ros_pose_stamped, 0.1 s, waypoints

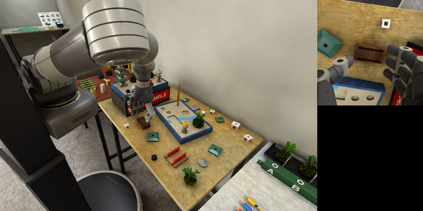R 345 -158 68, -2 7 -100, 30 95 6, 68, tips 0 -48 176, 30 43 178, 0 44 178, -30 43 178. Base. Camera -175 -585 581, 70 44 -56, 54 -84 0
pose: {position: {x: 0.3450, y: -0.1576, z: 0.0676}, orientation: {x: -0.153, y: -0.988, z: -0.032, w: 0.017}}
gripper: {position: 0.0683}
thumb: {thumb_x: 0.0000, thumb_y: -0.0475, thumb_z: 0.1761}
index: {index_x: 0.0303, index_y: 0.0432, index_z: 0.1783}
middle: {middle_x: 0.0000, middle_y: 0.0440, middle_z: 0.1782}
ring: {ring_x: -0.0303, ring_y: 0.0429, ring_z: 0.1781}
base: {forward: 0.0000, left: 0.0000, turn_left: 0.000}

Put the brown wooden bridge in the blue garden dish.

pose: {position: {x: 0.3455, y: -0.1574, z: 0.0672}, orientation: {x: 0.067, y: -0.997, z: -0.025, w: 0.017}}
gripper: {position: 0.0602}
thumb: {thumb_x: 0.0000, thumb_y: -0.0425, thumb_z: 0.1761}
index: {index_x: 0.0303, index_y: 0.0399, index_z: 0.1784}
middle: {middle_x: 0.0000, middle_y: 0.0408, middle_z: 0.1782}
ring: {ring_x: -0.0303, ring_y: 0.0395, ring_z: 0.1782}
base: {forward: 0.0000, left: 0.0000, turn_left: -0.001}
